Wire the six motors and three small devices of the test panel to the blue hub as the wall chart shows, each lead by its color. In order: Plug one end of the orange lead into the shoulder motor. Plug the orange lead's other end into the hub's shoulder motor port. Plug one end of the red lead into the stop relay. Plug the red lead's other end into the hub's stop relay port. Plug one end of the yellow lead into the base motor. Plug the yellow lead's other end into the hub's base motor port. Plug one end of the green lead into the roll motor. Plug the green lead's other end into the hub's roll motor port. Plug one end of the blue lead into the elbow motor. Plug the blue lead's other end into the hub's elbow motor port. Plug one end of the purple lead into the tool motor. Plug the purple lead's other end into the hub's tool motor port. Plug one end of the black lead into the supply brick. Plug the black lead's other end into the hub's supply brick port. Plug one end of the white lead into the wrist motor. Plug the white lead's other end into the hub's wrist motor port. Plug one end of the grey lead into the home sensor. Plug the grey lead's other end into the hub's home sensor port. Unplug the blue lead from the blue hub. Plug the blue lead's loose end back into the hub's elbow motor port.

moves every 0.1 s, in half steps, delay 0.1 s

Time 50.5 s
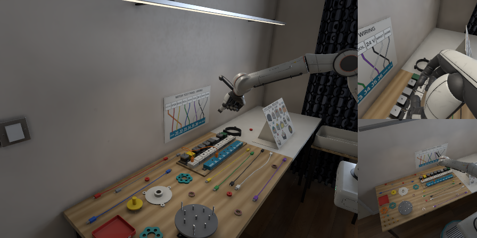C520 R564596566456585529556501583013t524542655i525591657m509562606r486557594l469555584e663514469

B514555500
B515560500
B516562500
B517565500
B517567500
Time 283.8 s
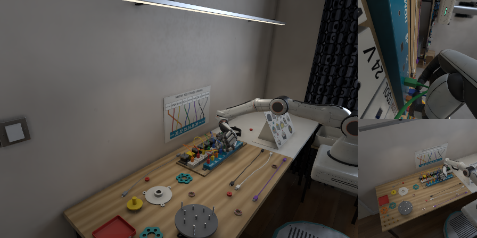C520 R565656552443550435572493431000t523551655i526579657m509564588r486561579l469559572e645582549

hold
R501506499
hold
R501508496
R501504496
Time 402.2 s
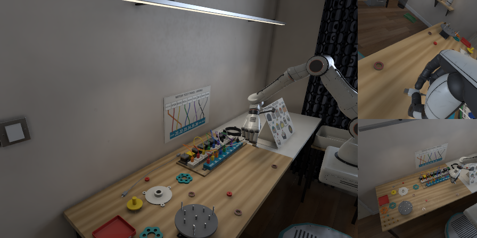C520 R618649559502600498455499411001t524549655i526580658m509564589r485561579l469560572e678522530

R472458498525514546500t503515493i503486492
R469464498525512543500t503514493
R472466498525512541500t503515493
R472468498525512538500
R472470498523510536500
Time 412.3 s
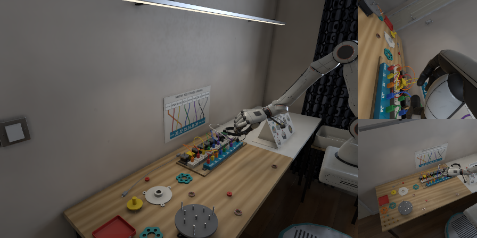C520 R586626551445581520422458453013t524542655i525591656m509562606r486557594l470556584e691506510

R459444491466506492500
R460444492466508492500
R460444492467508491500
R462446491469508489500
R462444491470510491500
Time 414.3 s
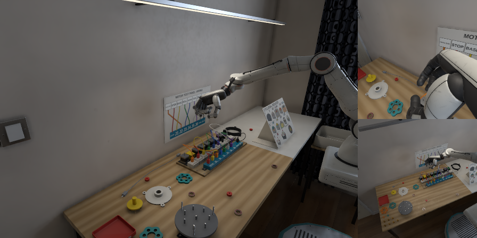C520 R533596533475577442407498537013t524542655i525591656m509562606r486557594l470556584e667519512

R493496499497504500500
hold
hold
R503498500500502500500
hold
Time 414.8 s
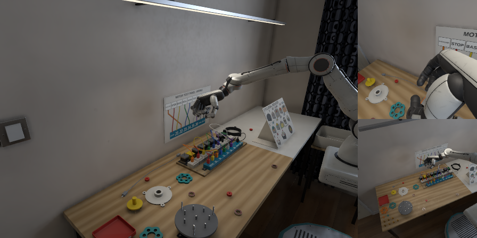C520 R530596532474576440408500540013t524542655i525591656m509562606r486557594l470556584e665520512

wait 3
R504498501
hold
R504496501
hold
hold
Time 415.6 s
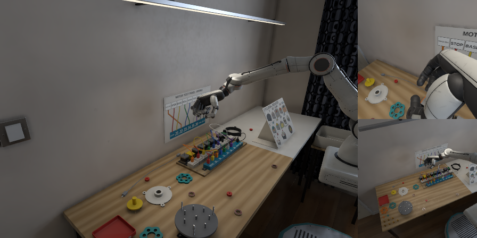C520 R531596532474576440409500541013t524542655i525591656m509562606r486557594l470556584e666520512

hold
B500502500
B501509500
B503519500
B505529500
B506537500
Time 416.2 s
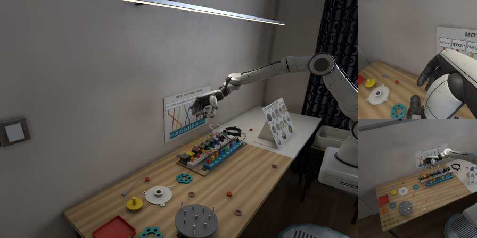C520 R528595530473576440409500541013t524542655i525591656m509562606r486557594l470556584e663520509

B507545500
B508553500
B509559499
B510563499
B510566500
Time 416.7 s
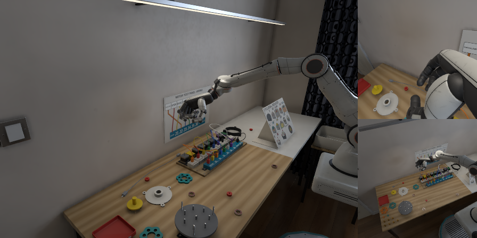C520 R509595512473576440409500541013t524542655i525591656m509562606r486557594l470556584e644520492

B510568500
R504498499 B511568500
B511567500
B510564500
B509560499
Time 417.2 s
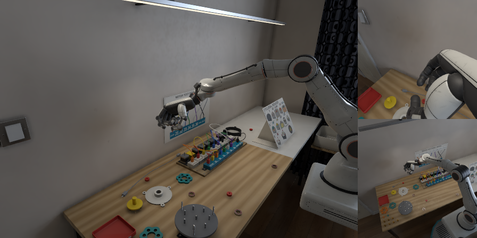C520 R483596487474576441409500541013t524542655i525591656m509562606r486557594l470556584e618520467

B508554500
B507547500
B506539500
B505530500
B504521500
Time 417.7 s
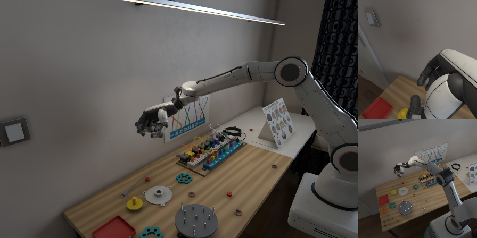C520 R462596468474576441409500541013t524542655i525591656m509562606r486557594l470556584e597520447

B502512500
hold
hold
hold
hold
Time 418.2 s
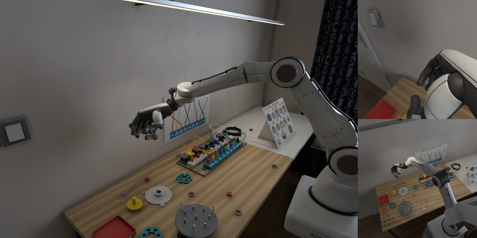C520 R458596464474576441409500541013t524542655i525591656m509562606r486557594l470556584e593520443

hold
hold
hold
R487508513501500501500
R469520526501500504500
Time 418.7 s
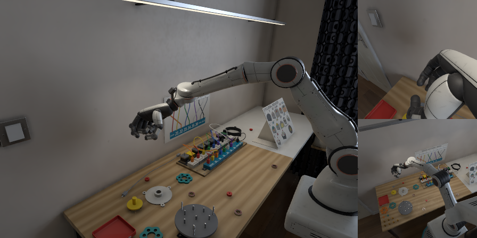C520 R458596464473576441409500541013t524542655i525591656m509562606r486557594l470556584e593520443

R451536542503502506500
R439546552504502507500
R434564553504502510500
R441582546503504508500
R459598528501504504500
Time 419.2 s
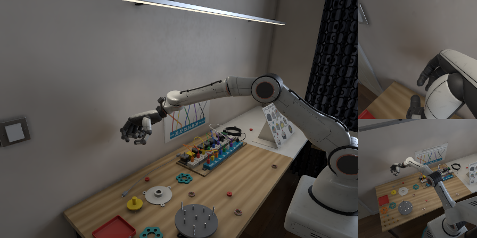C520 R442609476470577443409495541013t524542655i525591656m509562606r486557594l470556584e581536451

R476608510500502500500
R489616497497502497500
R494618489497502497500
R497616486497500497500
R497612489499500496500
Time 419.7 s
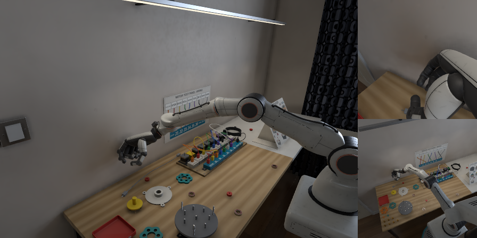C520 R436640478472577442409498541013t524542655i525591656m509562606r486557594l470556584e571557456

R498596493
R500578492
R500550494
R501534496500500500500
R501516499
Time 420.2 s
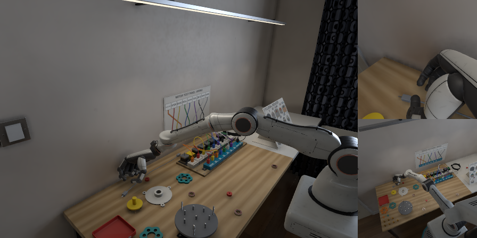C520 R436661476474577441409500541013t524542655i525591657m509562606r486557594l470556584e567572458

hold
R503496500
hold
R503498497
R497502486
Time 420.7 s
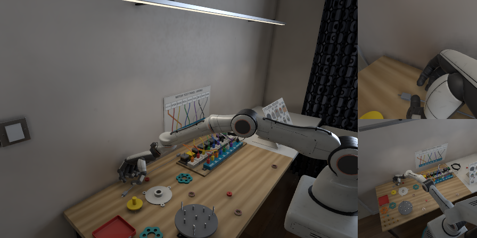C520 R436663475474577441409500540013t524542655i525591657m509562606r486557594l470556584e567574458

R492504473
R491512466
R491518469500498500500
R495526482
R500526492
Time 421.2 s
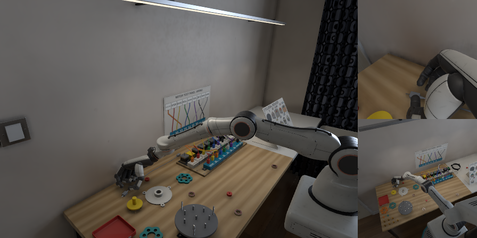C520 R433666469475577441408500539013t524542655i525591657m509562606r486557594l470556584e565575455

R503520497
R501512499
hold
hold
Rl500500501
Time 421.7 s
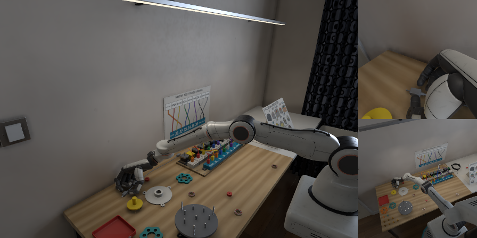C520 R433671468475577441408500539013t524542655i525591657m509562606r486557594l470556584e564579455

R503500500
Rt500506500i500497500
Ri500495500
Rt500504500
Rt500502500i501495500
Ri501495500
Rt500502500i501495500
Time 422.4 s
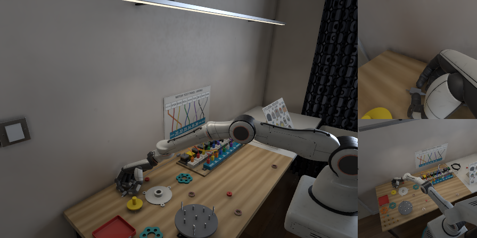C520 R433671468475577441408500540005t524548655i525586657m509562605r486557594l470556585e564579455

Rt500503500i500495500
Rt500503500i500498500
Rt500501499i500497498m500500499r500500499l500500499
Rt501506496i501493495m500500496r500500496l500500497
Rt501511494i502488493m500499495l501501496
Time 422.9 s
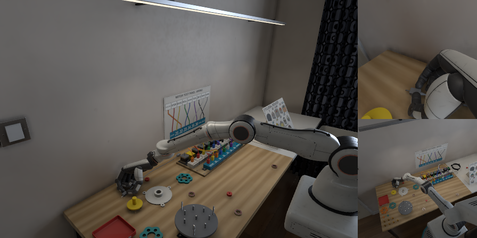C520 R433671468475577441408500540001t524550655i526582657m509562605r486557594l470556584e564579455

Rt501512494m500500495r500500496l501501496
R504496499t501513494i502487494m500500495r500500496l501501496
R504488499m500500496r500500496
R503478500t502513494m500500496r500501496l500501497
R501468501t502509496i502491496m500500496r500501496l500501497
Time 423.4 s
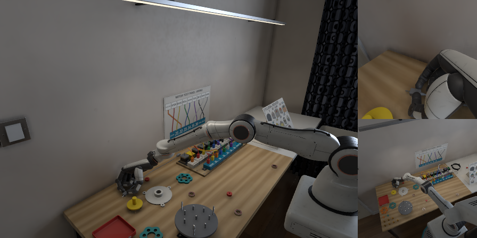C520 R433670468475577441408500539000t524550654i526581657m509561597r486557587l470557578e564578455

R501464501t501506497i501494497m500500496r499501496l500501497
R503476500m500500496r499501496l500501497
Rm500501497r499501497l500501497
Rm500501497r500502497
hold
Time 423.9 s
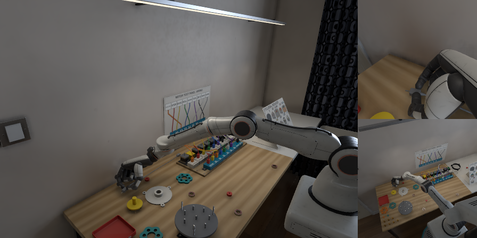C520 R433665468475577441408500540001t524549655i526581657m509562591r486559581l469559573e565574454

R504492501m500502499r500502499
R509476508
R516454518499502501500
R526428528500504503500t501507497
R535408536501504504500
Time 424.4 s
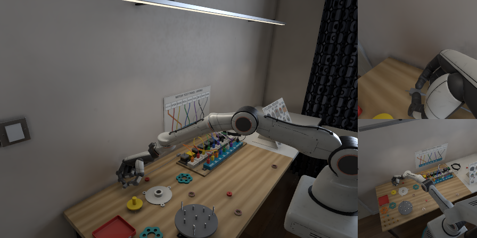C520 R435658471473576441409500541002t524550655i526581657m509564589r486561580l469559572e566570455

R539398543501504504500
R543396550501504504500t501508496i502493496
R553406560501506504500t501509496i502491496
R562420571500508503500t501511495i502490495
R568434579499510501500t501512495i501489494
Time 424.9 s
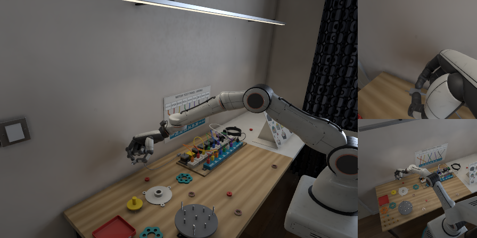C520 R446633484466576444412494547002t524550654i526581657m509564589r486561580l469559572e576547457

R571440582501510501500t502513494i502488493
R574440585501512501500
R572440584501512504500
R572440584501512504500
R571442582504512504500
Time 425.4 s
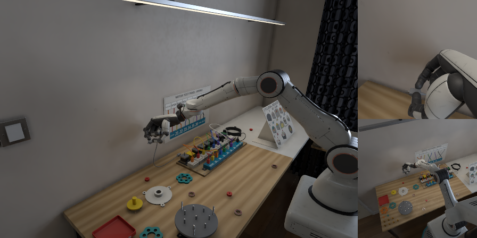C520 R464617507457575450418491557002t524550655i526581657m509564589r486561580l469559572e590534461

R571442582504512504500
R574440582506512506500
R569438578506510506500t502512494i502489494
R566434575507510507500t502513494i502488493
R561426573509510508500
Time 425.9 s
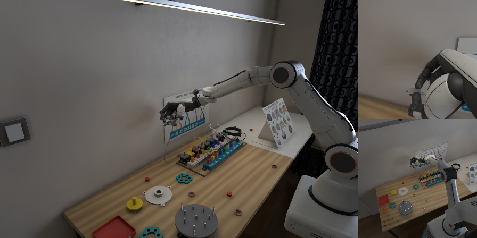C520 R482601529447574459426483565002t524550654i527581657m509564589r486561580l469559572e602525463

R559418568511510508500t502514494i502486493
R553408560513510510500
R546402550512508511500t502513494i501488493
R529394531509506511500t502514493i501487492
R513386515509504511500
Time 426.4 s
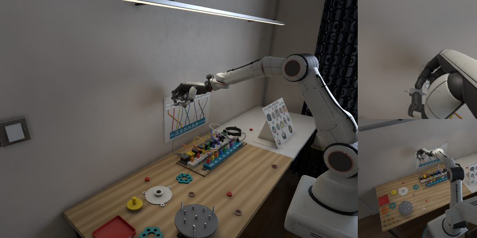C520 R495577547437572472434470569002t524550655i526581657m509564589r486561580l469559572e613519461

R503380503509500511500
R501376499509500514500t502511495i502490495m500500499r499501499
R503380497509500514500t501507497i501494497l500501499
R501378499509500514500
R501382499509500514500
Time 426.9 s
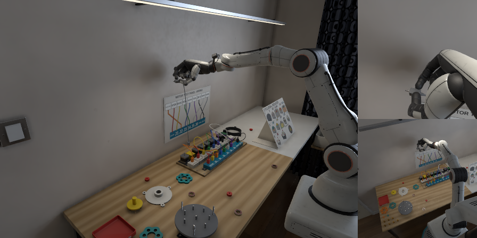C520 R496545548429567478439457567002t525550655i526581657m509564588r485561579l469560572e617514456

R501384499509500514500
R503402497507500513500t501508496i501493496l501499500
R501418499506500511500t501507497
R501444499506500508500t501508496
R501464499503498506500i501494497
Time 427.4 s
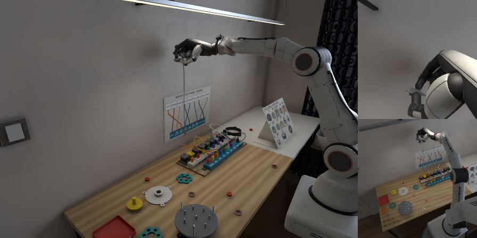C520 R495518548422560482444446563002t525550655i526581657m509564588r485561579l469559572e619512455

R501482499i501493496m500500501
R501492499500500503500t500507497i501493497
R501498499
hold
Rt501507497
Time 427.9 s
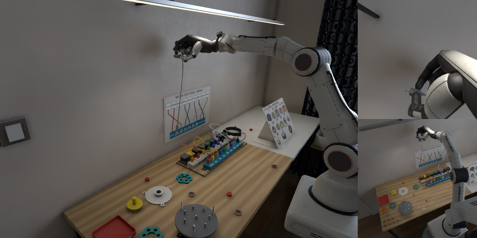C520 R495515548421559482445444562002t524550655i526581657m509564589r485561579l469559572e618513455

hold
R501500496
hold
hold
hold
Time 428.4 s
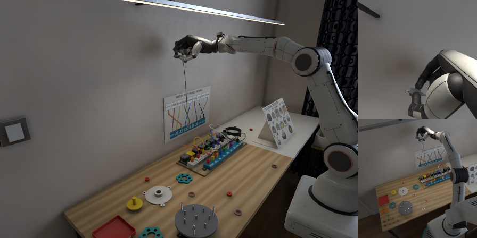C520 R495515548421559482445444562002t525550655i526581657m509564589r485561579l469559572e618512455

hold
hold
hold
hold
hold
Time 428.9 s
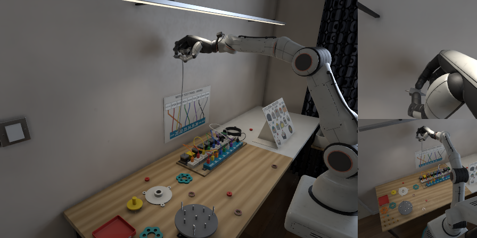C520 R495515548421559482445444562002t525550655i526581657m509564589r485561579l469559572e618512455

R507498498
R516498501
R528498502
R537496502
R548496505
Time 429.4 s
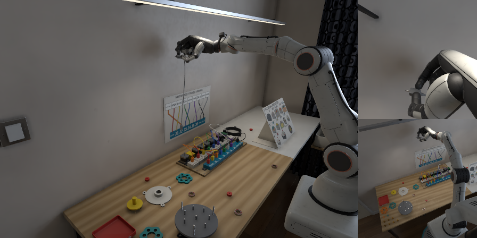C520 R499515549421559483445444562002t525550655i526581657m509564589r485561579l469559572e620512454

R557498508t501508497i502493496
R567498512501496496500
R577496513503494491500t501509496i502491495
R589498514503492491500t501510495i501490494
R598498514503492491500t501512495i501489494
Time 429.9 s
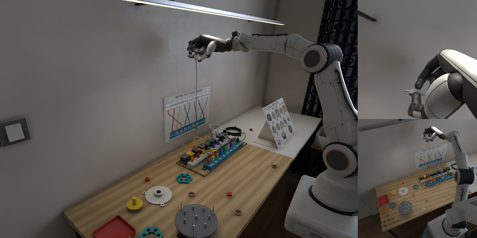C520 R516515552423561482442445560002t525550655i526581657m509564589r485561579l469559572e626509453

R608498515504492490500t501513494i502488493
R615498514507492490500t502515493i503486492
R623502511507494490500
R627506504510494490500
R624510495511492488500
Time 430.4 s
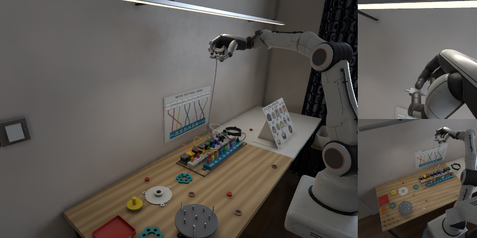C520 R543516556428567482436446555002t525550655i526581657m509564589r485561579l469559572e634508454

R621514487511490486500
R618520478510490484500
R611524471505488483500
R604530461498484482500
R601538456491482483500
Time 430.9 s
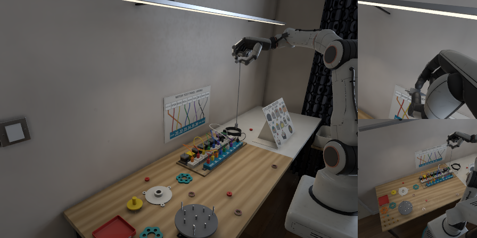C520 R579522551439577484426450544002t525550655i526581657m509564589r485561579l469559572e643506450

R594548452486482486500
R587554448483480486500
R574562444483480486500
R564566445484480488500
R553568445484478485500
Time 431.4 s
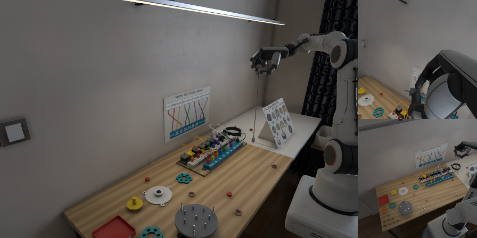C520 R603536537451581467415463537002t525550655i526581657m509564589r485561579l469559572e648506449

R546568450486472480500
R536566454488462472500
R526562461491456466500
R519556469494452463500
R515552476494454466500
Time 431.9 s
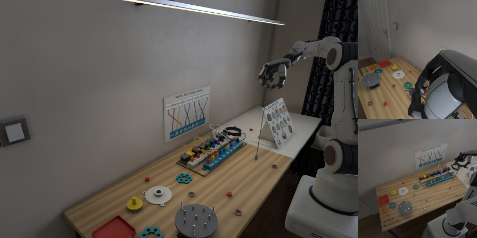C520 R615554524483584449402487511002t525550655i526581657m509564589r485561579l469559572e648508454

R511546483494470477500
R507542487
R506534491
R503528494
R500520497
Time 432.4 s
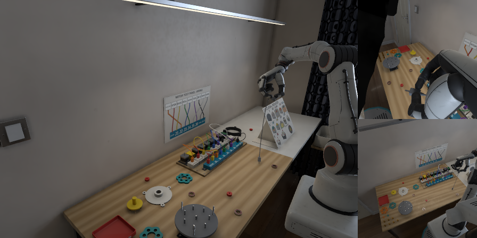C520 R619566521503584445400500494002t525550655i526581657m509564589r485561579l469559572e645511459

R500512497t502513493i502488493
Rt502512494i502489494m500500499
Rt501508496i501493496
Rt501507497
hold
